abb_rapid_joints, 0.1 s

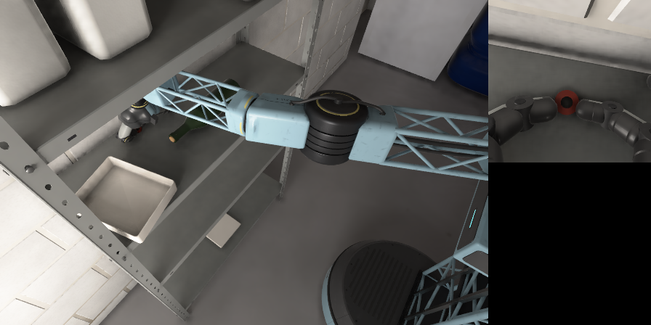R joints -33 89 -79 24 75 63 93, 1062 349 9, 41 -2 -91, 12 -99 7, 19, tips 0 -25 158, 30 95 176, 0 17 161, -30 117 163. Torso joints 661. Camera 400 650 701, 36 -47 -81, -79 -61 0
MoveAbsJ [-33.0,89.0,-79.4,24.0,74.6,63.1,93.1], vmax, fine, tool0;
g_MoveTo 18.6;
Set_thumb [0.0,-25.1,157.9];
Set_index [30.3,95.2,175.5];
Set_middle [0.0,16.8,160.6];
Set_ring [-30.3,116.9,163.1];
Set_torso [661.3];

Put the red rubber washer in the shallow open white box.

MoveAbsJ [-39.3,88.1,-80.0,35.9,78.4,58.2,85.6], vmax, fine, tool0;
g_MoveTo 3.9;
Set_thumb [0.0,-20.2,156.1];
Set_index [30.3,94.2,176.3];
Set_middle [0.0,8.0,156.3];
Set_ring [-30.3,108.9,168.1];
Set_torso [664.4];
